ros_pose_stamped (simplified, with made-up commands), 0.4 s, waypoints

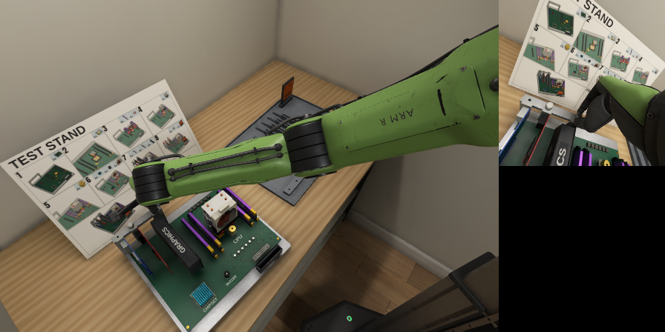R 463 -554 118, 1 1 -100, 20 -98 -1, 3, tips 15 32 124, 16 55 126, 7 45 62, -10 43 56. Base. Camera 390 -117 730, -25 -57 -78, -91 41 0
pose: {position: {x: 0.4627, y: -0.5543, z: 0.1176}, orientation: {x: -0.995, y: -0.099, z: -0.007, w: 0.006}}
gripper: {position: 0.0034}
thumb: {thumb_x: 0.0147, thumb_y: 0.0319, thumb_z: 0.1242}
index: {index_x: 0.0160, index_y: 0.0553, index_z: 0.1261}
middle: {middle_x: 0.0065, middle_y: 0.0453, middle_z: 0.0624}
ring: {ring_x: -0.0099, ring_y: 0.0432, ring_z: 0.0558}
base: {forward: 0.0000, left: 0.0000, turn_left: 0.000}

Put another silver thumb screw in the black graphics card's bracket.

pose: {position: {x: 0.4634, y: -0.5546, z: 0.1137}, orientation: {x: -0.995, y: -0.103, z: -0.007, w: 0.006}}
gripper: {position: 0.0000}
thumb: {thumb_x: 0.0163, thumb_y: 0.0438, thumb_z: 0.1206}
index: {index_x: 0.0181, index_y: 0.0427, index_z: 0.1217}
middle: {middle_x: 0.0065, middle_y: 0.0453, middle_z: 0.0623}
ring: {ring_x: -0.0099, ring_y: 0.0433, ring_z: 0.0559}
